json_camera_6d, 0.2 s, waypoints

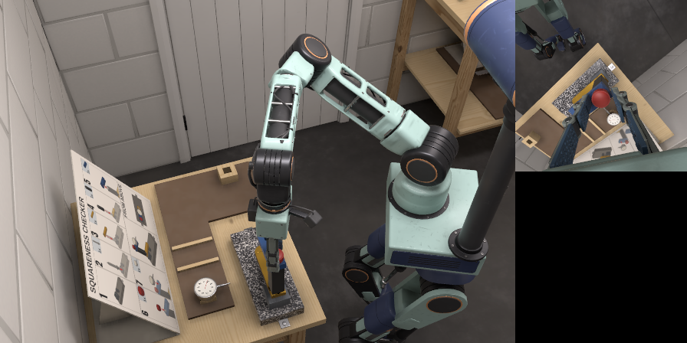R 38 177 1268, 3 66 75, -15 75 -65, 43. Base. Camera 1295, -3 -66 -75
{"arm": {"position": [0.038, 0.177, 1.268], "rotation": [0.988, 0.094, -0.124, -0.153, 0.746, -0.648], "gripper": 0.043}, "base": [0.000, 0.000, 0.000]}

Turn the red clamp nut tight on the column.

{"arm": {"position": [0.038, 0.177, 1.268], "rotation": [0.995, 0.049, -0.086, -0.094, 0.751, -0.654], "gripper": 0.043}, "base": [0.000, 0.000, 0.000]}
